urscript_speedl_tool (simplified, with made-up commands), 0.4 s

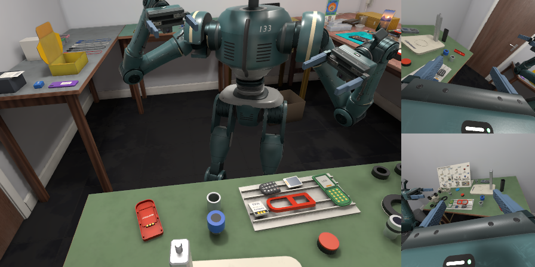R -80 165 760, 40 22 -89, -91 1 -41, 110. L 310 275 626, -90 19 -39, -43 -25 87, 110. Base. Camera 567, -3 58 82, 100 5 0

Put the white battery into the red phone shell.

right: speedl(in_tool([0.000, 0.000, 0.000, 0.00, 0.00, 0.00]), a=5)
right: rq_move(0)
left: speedl(in_tool([0.000, 0.000, 0.000, 0.00, 0.00, 0.00]), a=5)
left: rq_move(0)
set_base([0.014, 0.009, 0.044])
